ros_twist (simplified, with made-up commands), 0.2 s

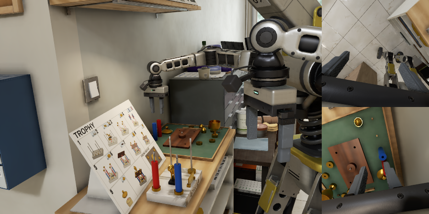R 433 -500 163, 0 1 -100, 80 -60 0, 37. L 342 344 305, 0 0 -100, 0 -100 0, 110. Base. Camera 629 843 535, -15 -96 -25, -98 17 -6

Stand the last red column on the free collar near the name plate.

right_twist: {linear: {x: -0.033, y: -0.186, z: -0.013}, angular: {x: 0.00, y: 0.00, z: 0.00}}
right_gripper: {position: 0.037}
left_twist: {linear: {x: 0.000, y: 0.000, z: 0.000}, angular: {x: 0.00, y: 0.00, z: 0.00}}
left_gripper: {position: 0.110}
cmd_vel: {linear: {x: 0.000, y: 0.000}, angular: {z: 0.00}}
